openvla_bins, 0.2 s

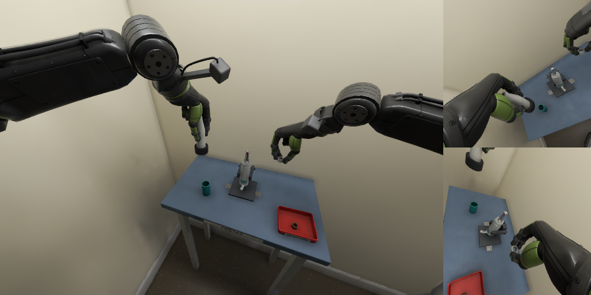R 187 30 462, -2 82 57, -53 -49 69, 11, tips 15 33 124, 24 59 125, 6 59 125, -10 42 56, -22 42 51. L -58 -38 408, 0 82 57, -29 54 -79, 16, tips 15 -30 124, 24 -61 126, 7 -62 125, -10 -43 56, -22 -42 50. Base. Camera 485, 0 -82 -57

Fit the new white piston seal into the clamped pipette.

105 107 123 128 121 125 0 128 128 128 128 128 128 128 128 128 128 128 128 128 128 128 128 128 128 128 128 128 3 128 128 128 128 128 128 128 128 128 128 128 128 128 128 128 128 128 128
